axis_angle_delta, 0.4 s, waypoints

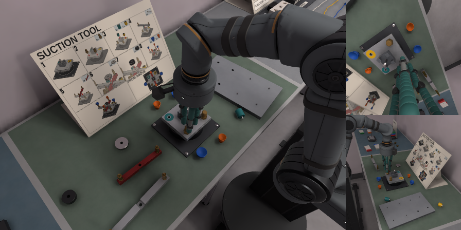R 252 -366 103, 1 1 -100, -20 98 0, 23. Camera 550 -136 675, -41 -41 -82, -71 70 0

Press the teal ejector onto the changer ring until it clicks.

position: -15.4 4.8 1.3; rotation: 0.53 -0.41 0.74 19.7; gripper: 6.1
